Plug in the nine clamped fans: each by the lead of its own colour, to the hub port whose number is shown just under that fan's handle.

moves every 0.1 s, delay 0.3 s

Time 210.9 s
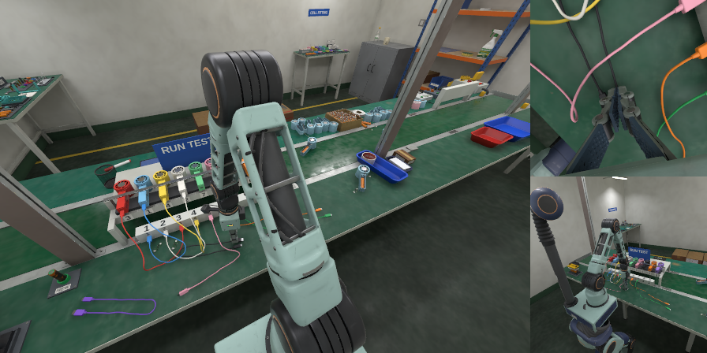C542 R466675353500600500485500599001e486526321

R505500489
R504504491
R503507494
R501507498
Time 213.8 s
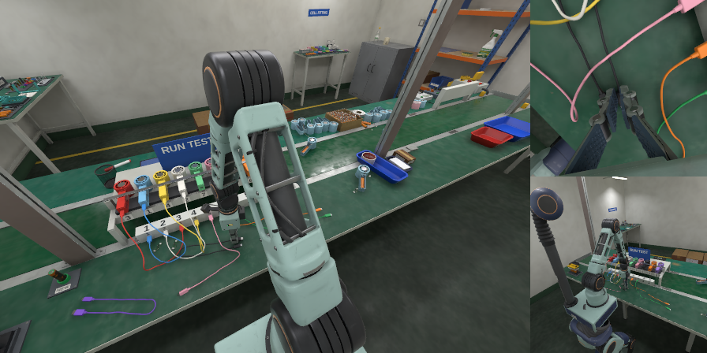C542 R466675353500600500485500599007e487526321

R510475500
R511476502
R510481502
R507488501
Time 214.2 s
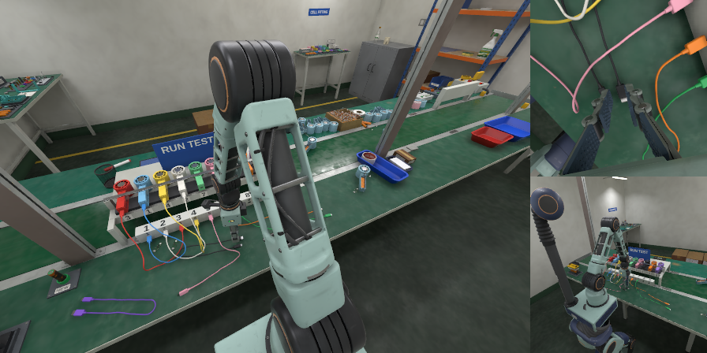C542 R468669353500600500485500599026e490523318

R503495500
R501499500
hold
hold
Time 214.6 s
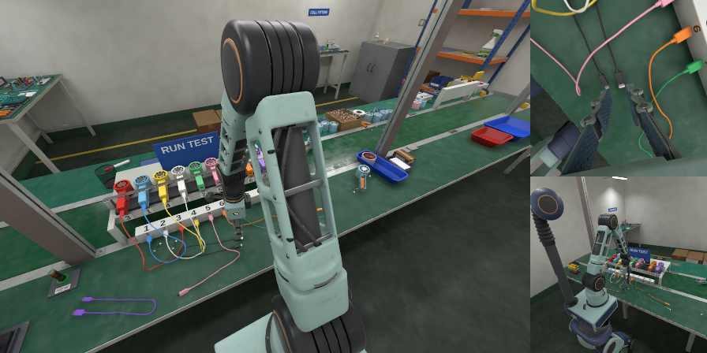C542 R471662354499600500485500599026e495518313

R498504500500500500496
R496509500
R493517501500499500500
R491522502500498500500
R491523502
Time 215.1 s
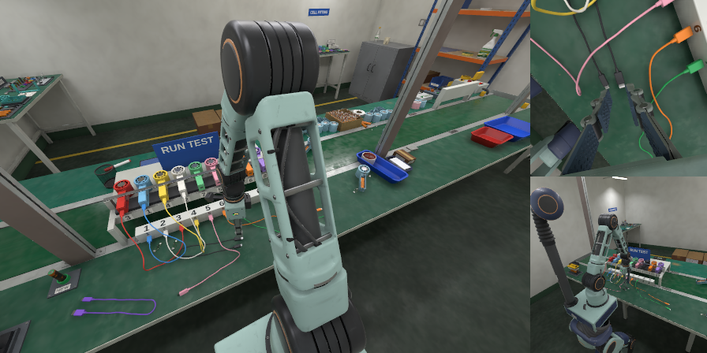C542 R471663354500600500485500599023e495518313

R493520501501499500500
R497515500
R499510500
R500507500
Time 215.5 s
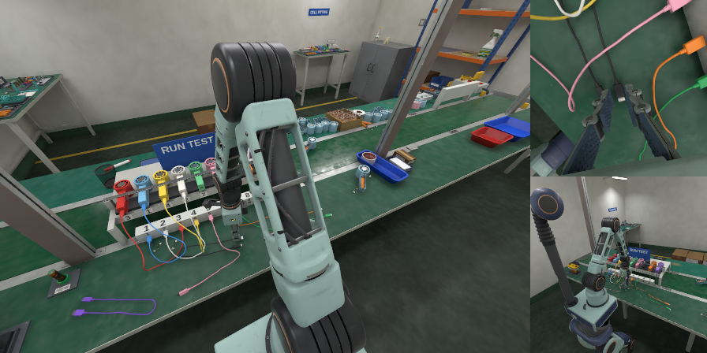C542 R467672354500600500483500599022e490524319

R500505500
hold
hold
R500500500500500499484
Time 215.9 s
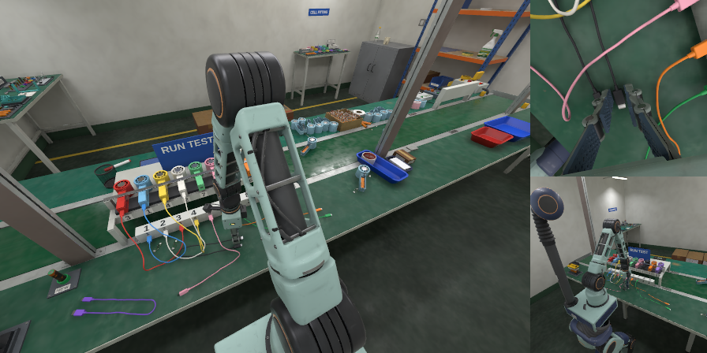C542 R467676354500600500483500598022e488527322

hold
R500500500500500500500
hold
hold
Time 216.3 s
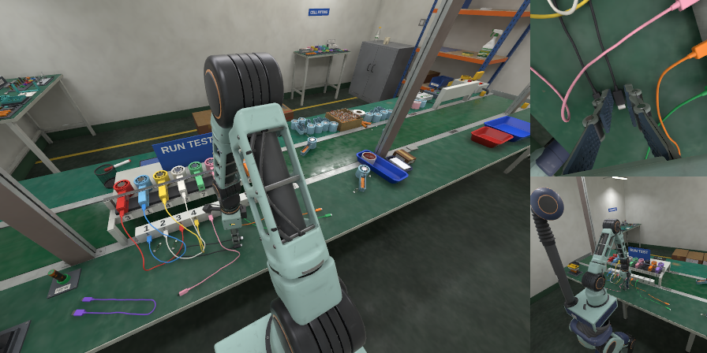C542 R467677354500600500482500598018e487527322

hold
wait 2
R500497500
R502492500500499500500
R509485502500493500500e517490495
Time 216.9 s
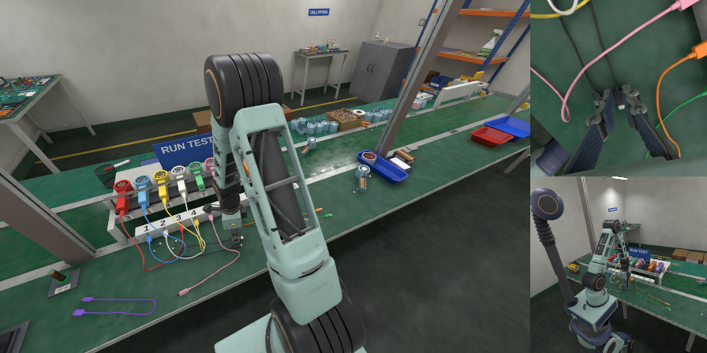C542 R467677354500600500483500598015e487527322

R517480504500486500500
R529477508500477500500
R538477513500468500500
R547482516499462499500
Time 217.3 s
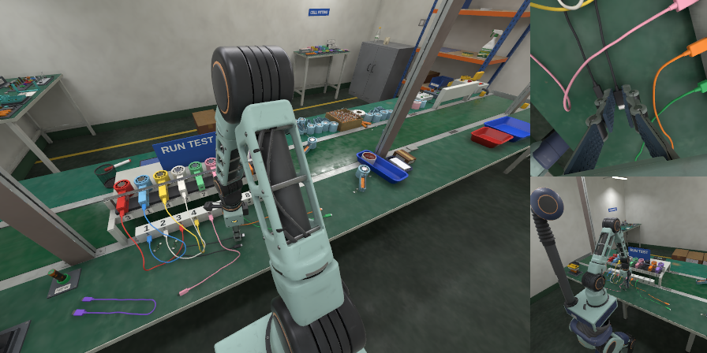C542 R470672355500600501475499597015e490525321

R553487519500458499500
R553491521500456499500
R550494523500456499500
R537498526500456499500
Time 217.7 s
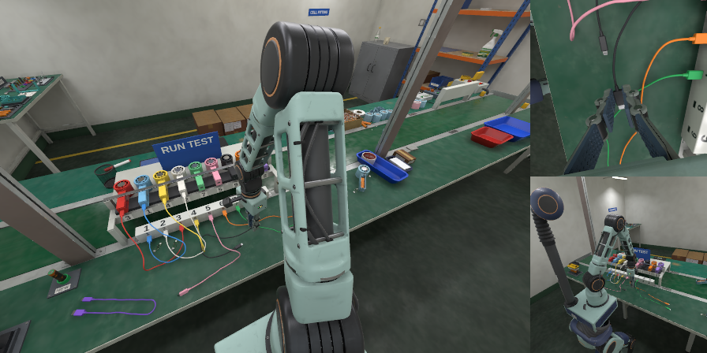C542 R487663361500600500432500573015e507520318

R520501529501456500500e530514514
R498506534501458499500e519519522
R483510538501462499500
R476515538501470500500
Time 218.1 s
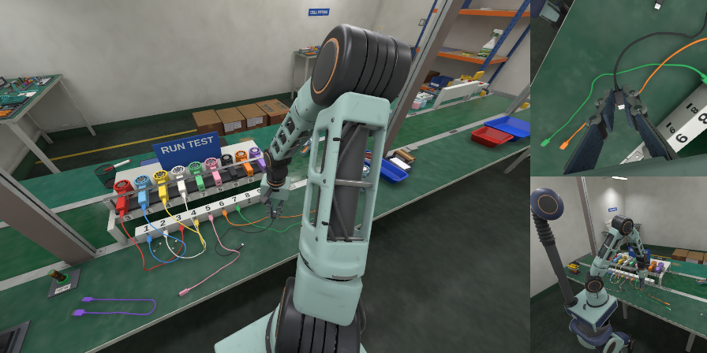C542 R506661371500600500401500516015e524521320

R477518535501479500500
R484518528501489500500
R490515521501496500500
R495510514501499501500
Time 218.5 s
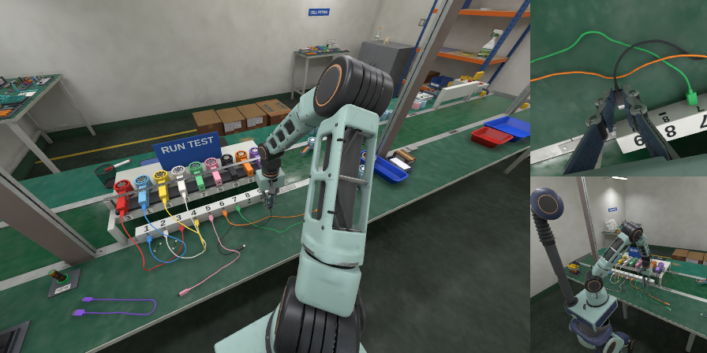C542 R499666387500600501406500465015e529532331

R497505508
R499501503501500500500
hold
hold
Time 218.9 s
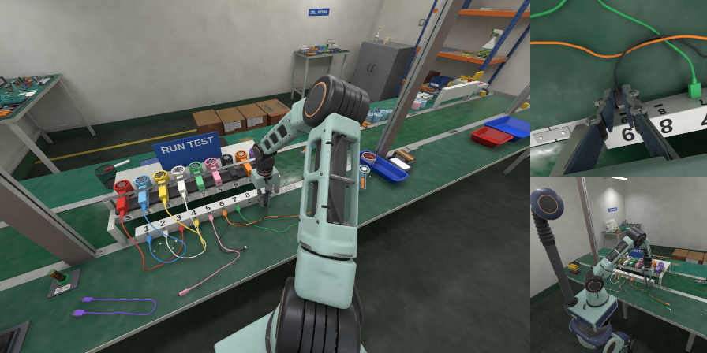C542 R495672395500600501409500459015e527541339

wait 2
R500500501
R500500503501499500500
R499500505
R498500505
